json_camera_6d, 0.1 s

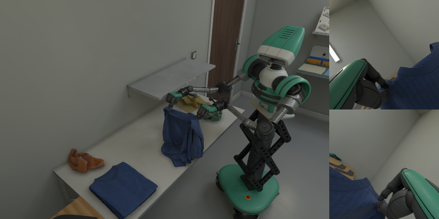R 29 -19 1654, -53 84 -5, -52 -37 -77, 0, tips 14 31 124, 18 44 123, 6 45 63, -10 43 56, -22 42 51. L 211 57 1520, -62 78 6, 60 44 67, 0, tips 13 -34 124, 17 -50 125, 6 -45 63, -10 -43 56, -22 -42 51. Base. Camera 1170, -2 -85 -53
{"right": {"position": [0.029, -0.019, 1.654], "rotation": [0.670, 0.386, -0.634, -0.516, -0.372, -0.771], "gripper": 0.000, "thumb": [0.014, 0.031, 0.124], "index": [0.018, 0.044, 0.123], "middle": [0.006, 0.045, 0.063], "ring": [-0.010, 0.043, 0.056], "little": [-0.022, 0.042, 0.051]}, "left": {"position": [0.211, 0.057, 1.520], "rotation": [-0.495, -0.451, 0.743, 0.604, 0.436, 0.667], "gripper": 0.000, "thumb": [0.013, -0.034, 0.124], "index": [0.017, -0.050, 0.125], "middle": [0.006, -0.045, 0.063], "ring": [-0.010, -0.043, 0.056], "little": [-0.022, -0.042, 0.051]}, "base": [0.000, 0.000, 0.000]}

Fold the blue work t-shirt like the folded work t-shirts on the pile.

{"right": {"position": [0.044, -0.004, 1.684], "rotation": [0.669, 0.386, -0.635, -0.530, -0.351, -0.772], "gripper": 0.000, "thumb": [0.017, 0.053, 0.117], "index": [0.021, 0.027, 0.115], "middle": [0.006, 0.045, 0.063], "ring": [-0.011, 0.042, 0.056], "little": [-0.022, 0.042, 0.051]}, "left": {"position": [0.227, 0.072, 1.549], "rotation": [-0.488, -0.453, 0.746, 0.619, 0.422, 0.662], "gripper": 0.000, "thumb": [0.017, -0.056, 0.117], "index": [0.021, -0.030, 0.116], "middle": [0.006, -0.044, 0.063], "ring": [-0.010, -0.043, 0.056], "little": [-0.021, -0.041, 0.052]}, "base": [0.000, 0.000, 0.000]}
